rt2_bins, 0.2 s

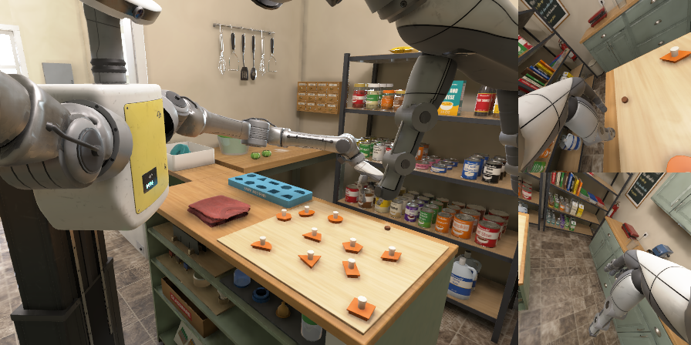R 533 -415 436, 0 0 -100, 100 0 0, 104, tips 9 -10 133, 25 112 135, 7 113 135, -11 113 131. L 778 418 91, 3 -2 -100, -89 45 -4, 22, tips 14 -24 135, 17 -77 136, 6 -47 80, -11 -44 71. Base. Camera 370 -659 515, -1 96 -28, 100 1 0

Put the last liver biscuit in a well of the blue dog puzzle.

0 128 128 128 128 128 128 0 128 128 128 128 128 128 128 128 128 128 128 128 141 104 127 127 128 136 201 128 128 128 128 128 128 128 128 128 128 128 128 128 128 128
